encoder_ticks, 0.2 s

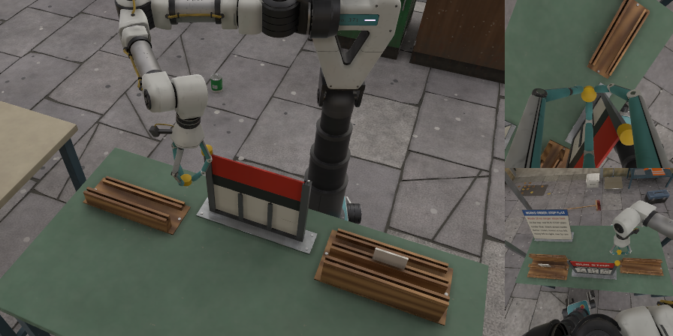R joints 84 95 -88 120 -100 88 46, 337 -457 241, 2 -13 -99, -93 36 -7, 27, tips 0 -19 199, 16 10 200, -18 11 199. Torso joints 425. Base. Camera 1214 -247 1223, -68 -2 -73, -3 100 0
3003,3129,1045,3408,912,3045,2573,27,0,-19,199,16,10,200,-18,11,199,425,0,0,2048

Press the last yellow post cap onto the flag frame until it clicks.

3012,3046,1079,3461,935,3105,2702,12,0,-11,197,4,2,195,-6,4,195,425,0,0,2048
